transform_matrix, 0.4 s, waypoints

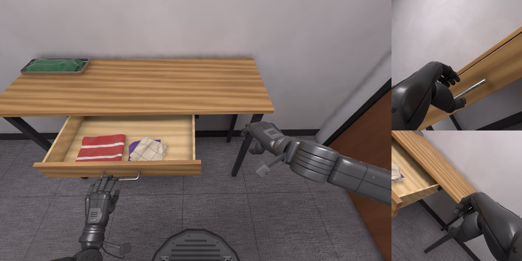R 402 -173 903, 29 11 -95, 89 33 31, 31, tips 15 24 124, 21 69 125, 4 70 126, -12 70 122, -27 72 109. L 309 286 766, 82 2 -57, -57 -1 -82, 40, tips 15 -20 124, 21 -74 125, 4 -75 125, -12 -75 122, -28 -77 109. Base. Head 0 50. Camera 84 0 1380, 61 0 -79, 0 -100 0
right matrix: -0.347 0.891 0.291 0.402 0.938 0.330 0.108 -0.173 0.000 0.310 -0.951 0.903; gripper: 0.031; thumb: 0.015 0.024 0.124; index: 0.021 0.069 0.125; middle: 0.004 0.070 0.126; ring: -0.012 0.070 0.122; little: -0.027 0.072 0.109
left matrix: 0.020 -0.573 0.820 0.309 -1.000 -0.013 0.016 0.286 0.001 -0.820 -0.573 0.766; gripper: 0.040; thumb: 0.015 -0.020 0.124; index: 0.021 -0.074 0.125; middle: 0.004 -0.075 0.125; ring: -0.012 -0.075 0.122; little: -0.028 -0.077 0.109
base: 0.000 0.000 0.000
head: 0.000 0.872

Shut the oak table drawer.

right matrix: -0.354 0.890 0.289 0.404 0.935 0.336 0.110 -0.172 0.001 0.309 -0.951 0.903; thumb: 0.015 0.023 0.125; index: 0.021 0.070 0.126; middle: 0.004 0.070 0.125; ring: -0.012 0.070 0.121
left matrix: 0.021 -0.572 0.820 0.311 -1.000 -0.012 0.017 0.288 0.000 -0.820 -0.573 0.765; gripper: 0.039; middle: 0.004 -0.074 0.125
base: 0.001 0.000 0.000
